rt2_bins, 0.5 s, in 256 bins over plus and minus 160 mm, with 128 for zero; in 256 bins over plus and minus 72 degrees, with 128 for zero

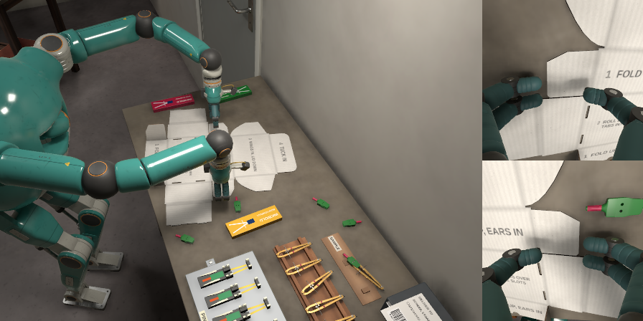R 659 -68 27, -5 21 -98, 19 -96 -21, 46, tips 0 -32 130, 12 31 131, -12 31 130. L 599 236 20, 4 -19 -98, 19 -96 20, 46, tips 0 32 129, 12 -31 130, -12 -31 131. Base. Camera 805 -866 986, -7 69 -72, 100 9 -1

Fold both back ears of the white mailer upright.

0 127 128 125 128 128 128 163 128 128 128 128 128 128 128 128 128 128 128 128 128 128 128 163 128 128 128 128 128 128 128 128 128 128 128 128
